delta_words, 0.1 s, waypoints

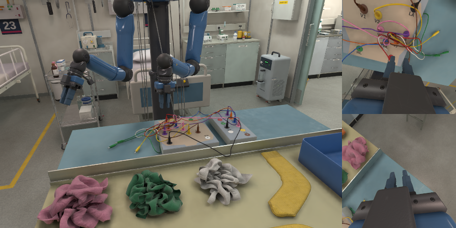R -496 376 972, -30 80 -52, -86 0 50, 21. L -49 459 1089, -4 99 -10, -94 -8 -34, 23. Base. Camera 630, -1 42 91, 100 3 0

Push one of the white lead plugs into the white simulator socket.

R right 0 L right 4 down 11 away 3 tipnear 1 ccw 9 tipleft 2 B500501500
